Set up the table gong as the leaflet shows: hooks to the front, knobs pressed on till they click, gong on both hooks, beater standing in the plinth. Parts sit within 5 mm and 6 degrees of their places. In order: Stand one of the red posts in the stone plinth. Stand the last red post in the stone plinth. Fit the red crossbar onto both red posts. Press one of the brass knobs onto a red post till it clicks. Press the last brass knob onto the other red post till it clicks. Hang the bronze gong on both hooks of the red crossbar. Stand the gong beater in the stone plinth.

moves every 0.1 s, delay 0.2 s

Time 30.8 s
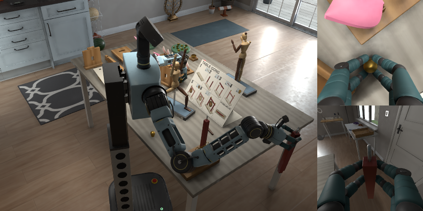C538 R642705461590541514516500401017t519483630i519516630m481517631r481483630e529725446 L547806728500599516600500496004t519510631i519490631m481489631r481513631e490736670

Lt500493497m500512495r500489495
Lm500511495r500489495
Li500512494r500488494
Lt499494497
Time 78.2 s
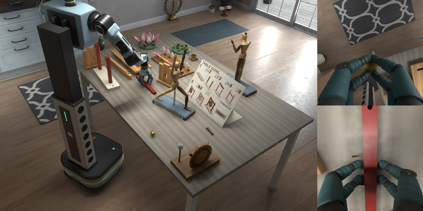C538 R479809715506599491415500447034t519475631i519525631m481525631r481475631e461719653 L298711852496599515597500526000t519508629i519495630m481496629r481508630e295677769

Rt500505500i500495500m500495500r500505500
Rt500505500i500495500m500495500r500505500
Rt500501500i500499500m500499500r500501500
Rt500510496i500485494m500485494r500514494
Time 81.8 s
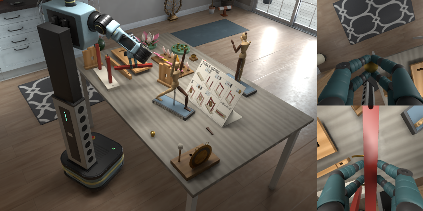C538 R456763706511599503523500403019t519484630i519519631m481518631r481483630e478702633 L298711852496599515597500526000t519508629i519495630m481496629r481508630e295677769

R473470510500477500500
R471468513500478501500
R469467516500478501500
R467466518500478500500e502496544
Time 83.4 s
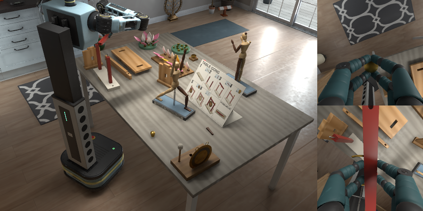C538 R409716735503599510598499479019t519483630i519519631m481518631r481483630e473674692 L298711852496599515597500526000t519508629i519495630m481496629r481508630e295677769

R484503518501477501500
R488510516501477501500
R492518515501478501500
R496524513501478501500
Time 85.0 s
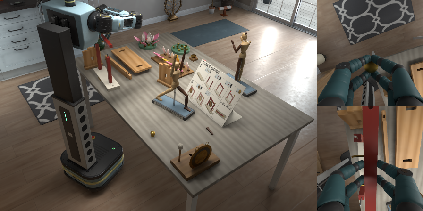C538 R399731750495599509587500549019t519483630i519519631m481518631r481483630e464677699 L298711852496599515597500526000t519508629i519495630m481496629r481508630e295677769

R493509473
R494508478
R496506486
R499506492
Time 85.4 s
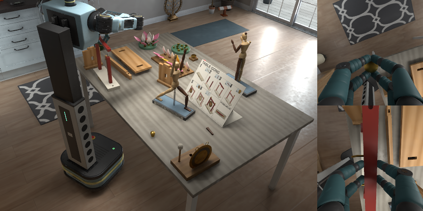C538 R397735741495599510587500550019t519483630i519519631m481518631r481483630e466679697 L298711852496599515597500526000t519508629i519495630m481496629r481508630e295677769

R500505497
R501505498500499500500
R500507498
R500509498
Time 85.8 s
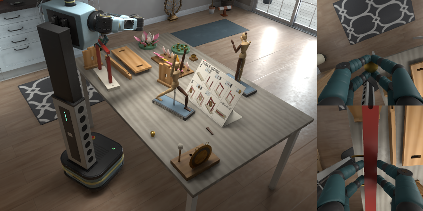C538 R396738738494599510587500550019t519483630i519519631m481518630r481483630e466680696 L298711852496599515597500526000t519508629i519495630m481496629r481508630e295677769

R500507498
hold
hold
hold
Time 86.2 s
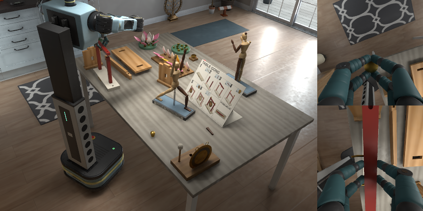C538 R396741738495599509586500551019t519483630i519519631m481518630r481483630e466681696 L298711852496599515597500526000t519508629i519495630m481496629r481508630e295677769

R501505498
R501511498
R501514498
R500514498t500517493i500470484m500470484r500527486
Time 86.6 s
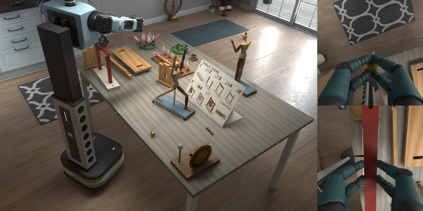C538 R396742738494599509586500551019t519483630i519519631m481518630r481483630e466682696 L298711852496599515597500526000t519508629i519495630m481496629r481508630e295677769

R500510498t500506498i500489496m500489496r500510497
Rt500499500i500501500m500501500r500499500
Rt500497500i500503500m500503500r500497500
Rt500496500i500505500m500505500r500496500
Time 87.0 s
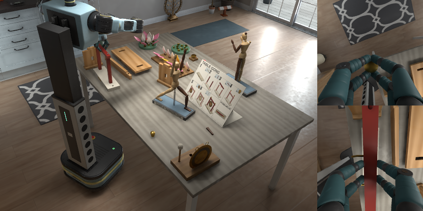C538 R396746738494599510586500551021t519482630i519519631m481519631r481482630e465684695 L298711852496599515597500526000t519508629i519495630m481496629r481508630e295677769

Rt500489500i500511500m500511500r500489500
Ri500509500m500509500
Ri500505500m500506500r500493500
Rm500502500
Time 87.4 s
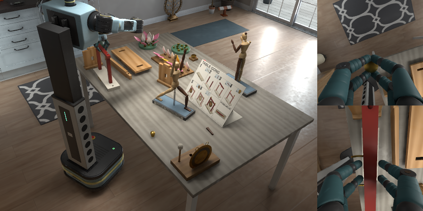C538 R396747738494599510586500551036t519474631i519527631m481527631r481475631e465684695 L298711852496599515597500526000t519508629i519495630m481496629r481508630e295677769

hold
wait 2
R501486499 L509496488500504500500
R502473501 L519494478500508500500
R510463510504499502500 L530491466500512501500
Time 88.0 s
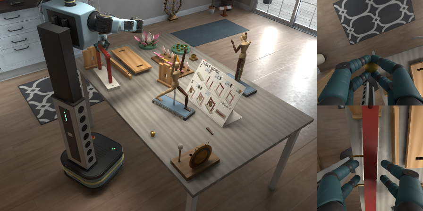C538 R396747738494599510586500551044t519470630i519530631m481530631r481470631e466684695 L298711852496599515597500526000t519508629i519495630m481496629r481508630e295677769

R520463521508498505500 L537490457499516501500e474503483
R531468533512496508500 L543489451498518501500e472493483
R538474541515495510500 L546489449498519501500e476488486
R541478546517495511500 L546489449497519500500e481485489
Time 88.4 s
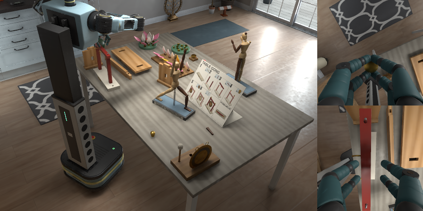C538 R398736742492599513586500551044t519470630i519530631m481530631r481470631e469679694 L307709843497599516599501513000t519508629i519495630m481496629r481508630e287680764

R542480547517495511500 L546489449497520500500e488488493
R540482546517495511500 L544490450497520500500e494492497
R537483542516496510500 L544489450497519500500e498493500
R530486534513497508500 L544489450498519500500e504498504
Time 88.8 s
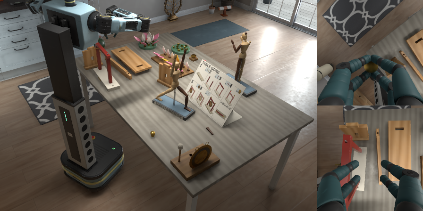C538 R412727758478593530582501557044t519470630i519530631m481530631r481470631e477677686 L323705825498599515599503490000t519508629i519495630m481496629r481508630e279675759

R522489524510497506500 L545488450498519500500e509498508
R513494513 L546489449498520500500e513498511
L545488450498520501500e516495514
L545489450498519501500e521494517
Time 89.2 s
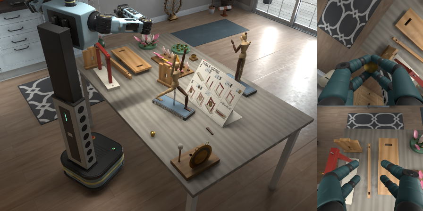C538 R423722772467584543579500561044t519470630i519530631m481530631r481470631e480678681 L339702808500599513594504466000t519508629i519495630m481496629r481508630e279673760

R500500498 L545489450498519501500e525494519
L546489449498520500500e529492520
L546490449498520500500e534490521
L545493448498520501500e536486521
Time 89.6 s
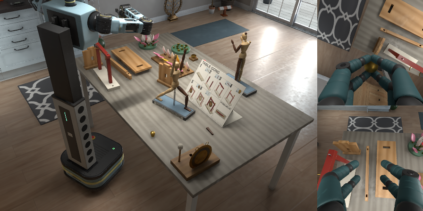C538 R424721773465583545579500562044t519470630i519530631m481530631r481470631e480678681 L355698791501599511583505445000t519508629i519495630m481496629r481508630e285671765

L543497448498520501500e537483519
L541501446498520501500e538481517
L539506445497521501500e543485514
Re499501500 L536512444498521501500e544488512
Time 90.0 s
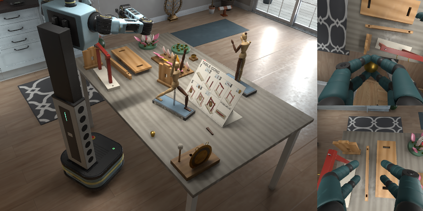C538 R424721773465583545579500561044t519470630i519530631m481530631r481470631e480679681 L371696773502600509567505426000t519508629i519495630m481496629r481508630e298667772

L534517444498521501500e546494510
L531523445498520501500
L529527445497520501500
L526531446497520501500
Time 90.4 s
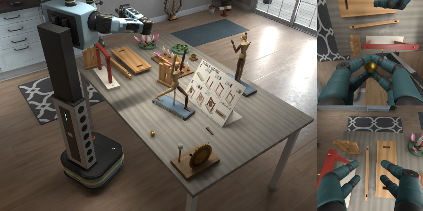C538 R424721773465583545579500561044t519470630i519530631m481530631r481470631e480679681 L384700754502600507547505412000t519508629i519495630m481496629r481508630e313662777

L523533446498520500500
L522535447498519500500
L521535447498519501500
L521534450498518501500
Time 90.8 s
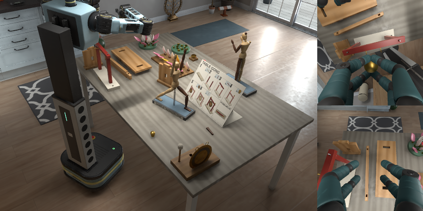C538 R425721773465583545579500561044t519470630i519530631m481530631r481470631e480679681 L394711735501600503524503403000t519508629i519495630m481496629r481508630e331666777

L518533454498516501500
L513530467498512500500
L507525480499507499500
L502516491499504499500
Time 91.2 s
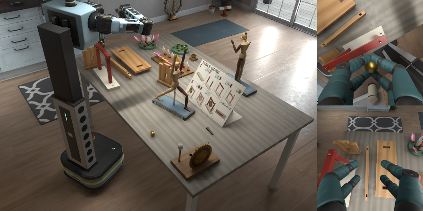C538 R425721773465583545579500561044t519470630i519530631m481530631r481470631e480679681 L401723718500600501502501400000t519508629i519495630m481496629r481508630e349673772

hold
hold
hold
hold
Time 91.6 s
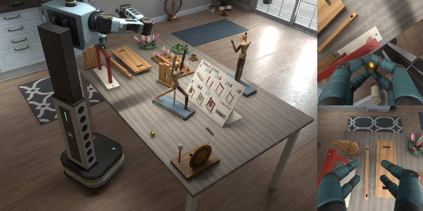C538 R425721773465582545579500561044t519470630i519530631m481530631r481470631e480679681 L403730713500600500495500400000t519508629i519495630m481496629r481508630e353676770

hold
hold
R498499500
R497500500
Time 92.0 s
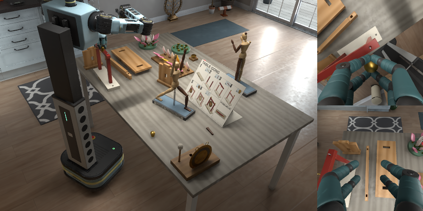C538 R425721773465582545579500561044t519470630i519530631m481530631r481470631e480679681 L403730713500600500495500400000t519508629i519495630m481496629r481508630e353676770

hold
hold
hold
L507503499500500496500
R499499499 L514506499500500493500
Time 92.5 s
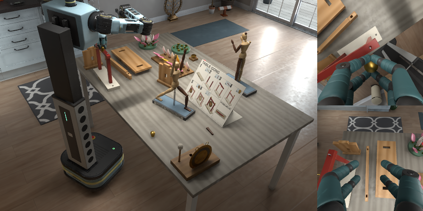C538 R424721773465582545579500561044t519470630i519530631m481530631r481470631e480679681 L403730713500600500495500400000t519508629i519495630m481496629r481508630e353676770

L517507499500500491500
L515506499500500492500
L510505499500500494500
L504505499
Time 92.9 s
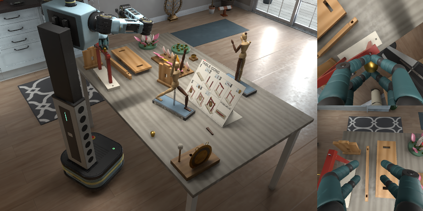C538 R424721773465582545579500561044t519470630i519530631m481530631r481470631e480679681 L407732713506600500495500400000t519508629i519495630m481496629r481508630e353677769

L500505499
L499505499
L499506500
L499507499
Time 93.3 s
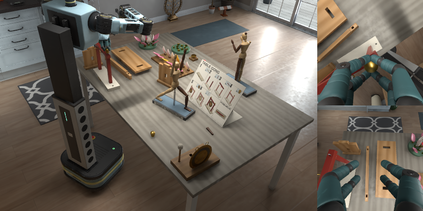C538 R424721773465582545579500561044t519470630i519530631m481530631r481470631e480679681 L410734713511599500495500400000t519508629i519495630m481496629r481508630e353678769

L498506499
hold
hold
hold
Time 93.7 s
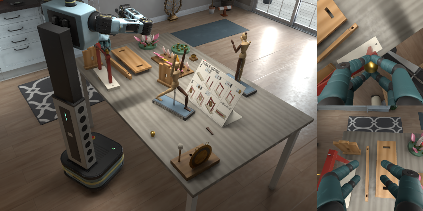C538 R424721773465582545579500561044t519470630i519530631m481530631r481470631e480679681 L410735713512599500495500400000t519508629i519495630m481496629r481507630e353679769

L499499500
L497492500500500501500
L491488500500500504500
L484486499500500507500
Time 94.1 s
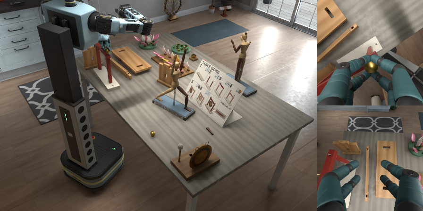C538 R424721773465582545579500561044t519470630i519530631m481530631r481470631e480679681 L410735713512599500495500400000t519508629i519495630m481496629r481507630e352679769

L482489498500500508500
L483491498501499508500
L488495499
L494497499500500503500
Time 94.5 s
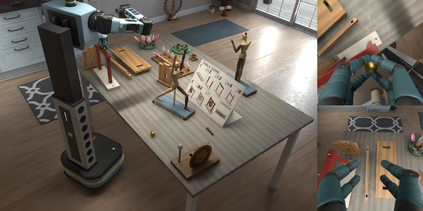C538 R424721773465582545579500561044t519470630i519530631m481530631r481470631e480679681 L405731713504600500495500400000t519508629i519495630m481496629r481508630e352677770

hold
hold
hold
hold
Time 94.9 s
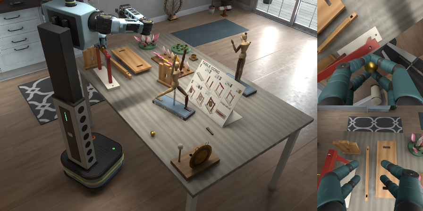C538 R424721773465582545579500561044t519470630i519530631m481530631r481470631e480679681 L403730713500600500495500400000t519508629i519495630m481496629r481508630e353676770

hold
hold
L498500500
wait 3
L507502499500500496500
L514505499500500493500
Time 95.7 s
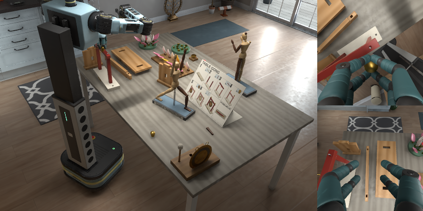C538 R424721773465582545579500561044t519470630i519530631m481530631r481470631e480679681 L403730713500600500495500400000t519508629i519495630m481496629r481508630e352676770

L518507499500500491500
L516507498500500492500
L510506499
L504505499500500497500
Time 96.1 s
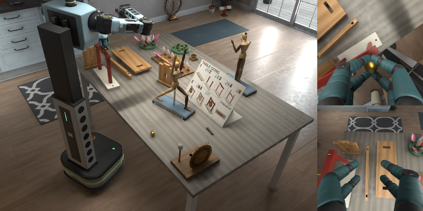C538 R424721773465582545579500561044t519470630i519530631m481530631r481470631e480679681 L408732713508600500495500400000t519508629i519495630m481496629r481508630e353677769

L501504499
L499504499
L499506499
L498507499
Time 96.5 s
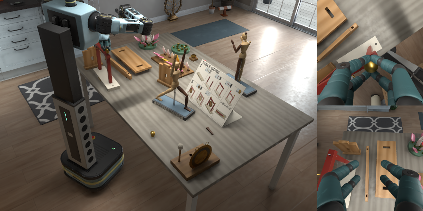C538 R424721773465582545579500561044t519470630i519530631m481530631r481470631e480679681 L410734713511599500495500400000t519508629i519495630m481496629r481508630e353678769

L499506499
hold
hold
hold
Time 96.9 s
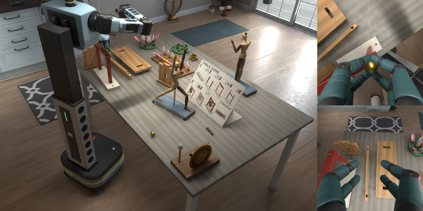C538 R424721773465582545579500561044t519470630i519530631m481530631r481470631e480679681 L410735712512599500495500400000t519508629i519495630m481496629r481507630e353679769

L499501500
L498497500
L499494499
L499492499
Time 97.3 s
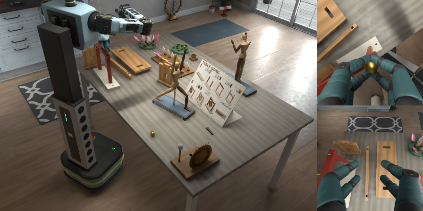C538 R424721773465582545579500561044t519470630i519530631m481530631r481470631e480679681 L410735713512599500495500400000t519508629i519495630m481496629r481507630e353679769

L499493499
hold
hold
hold
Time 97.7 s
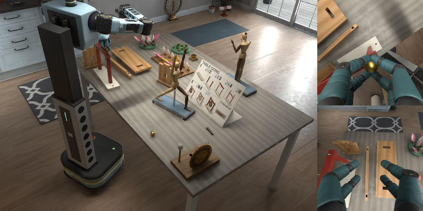C538 R424721773465582545579500561044t519470630i519530631m481530631r481470631e480679681 L410733713511599500495500400000t519508629i519495630m481496629r481507630e353678769

L499499499
hold
L498499500
L498500501
L498501502
L499503501
